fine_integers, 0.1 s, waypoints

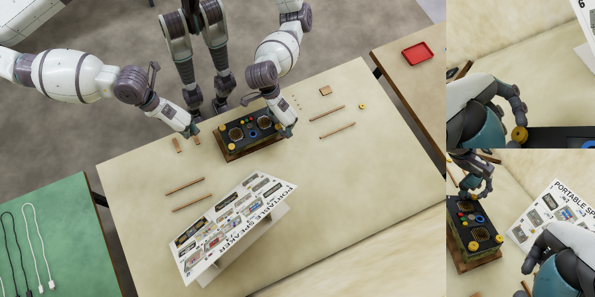R 438 -238 192, -1 0 -100, 83 55 0, 15, tips 24 34 133, 26 83 135, 9 55 92. L 534 103 74, 3 1 -100, -87 -49 -2, 2, tips 14 -41 133, 37 -74 135, 8 -54 90. Base. Camera 861 -262 1185, -29 12 -95, 41 91 -1
43850,-23770,19245,-14862,-27622,47,1479,2403,3353,13305,2571,8278,13491,893,5467,9236,53418,10263,7402,-26955,15785,-294,247,1373,-4115,13316,3693,-7381,13544,846,-5421,9010,0,0,0

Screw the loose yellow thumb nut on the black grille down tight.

43853,-23749,19285,-14864,-27625,44,1493,2385,3338,13304,2683,8393,13535,895,5376,9152,53400,10296,7410,-27005,15836,-231,531,759,-3829,13340,4187,-7567,13557,848,-5426,8940,34,-34,3
